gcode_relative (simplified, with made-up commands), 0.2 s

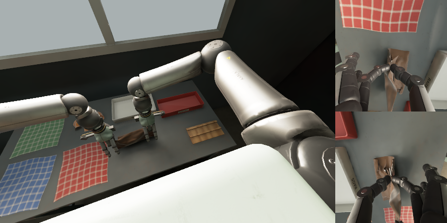R 458 -17 952, 1 0 -100, -100 1 -1, 0, tips 0 -8 145, 23 78 145, 0 8 145, -23 78 145. L 447 197 941, 1 -1 -100, 100 0 1, 0, tips 0 7 145, 23 -78 145, 0 -10 145, -23 -77 145. Base. Head -18 54. Camera 125 -22 1545, 56 -18 -81, -31 -95 0

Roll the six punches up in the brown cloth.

T1 G91 G1 X0.4 Y0.0 Z4.1
T2 G91 G1 X1.0 Y0.5 Z4.2
